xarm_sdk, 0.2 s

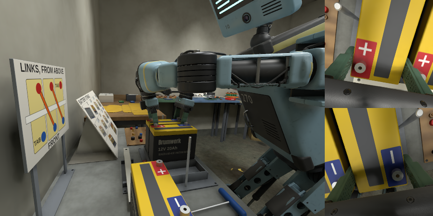R 421 -29 150, 20 10 -98, 35 -94 -3, 77. L 533 13 151, -20 -5 -98, -35 94 3, 77. Base. Camera 457 672 352, 6 -98 -19, -100 -7 5
right.set_servo_cartesian([421.1, -29.3, 150.4, -178.4, -12.7, 20.2])
right.set_gripper_position(594)
left.set_servo_cartesian([532.9, 12.7, 150.5, 178.4, -12.0, -159.1])
left.set_gripper_position(594)
base.move(0.0, 0.0, 0.0)

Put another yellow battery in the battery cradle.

right.set_servo_cartesian([419.1, -29.5, 160.4, -178.9, -12.6, 20.3])
right.set_gripper_position(517)
left.set_servo_cartesian([532.9, 12.7, 160.5, 178.3, -12.0, -159.1])
left.set_gripper_position(517)
base.move(0.1, 0.0, 0.0)
